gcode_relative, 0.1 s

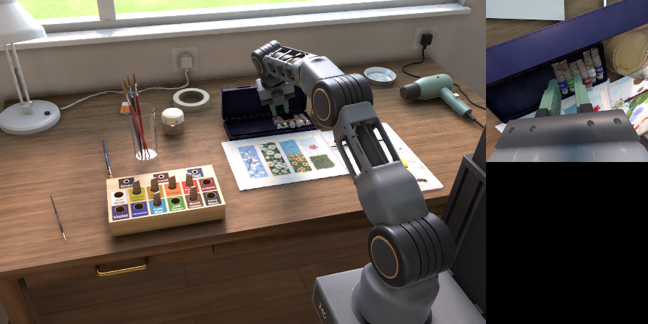R 82 -642 67, -29 -21 -93, -95 15 26, 25. Base. Camera 525 496 794, -23 -76 -61, -96 27 3

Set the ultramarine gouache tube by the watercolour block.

G91 G1 X1.8 Y-1.4 Z-7.7 A1.1 B2.3 C0.7 S24.6
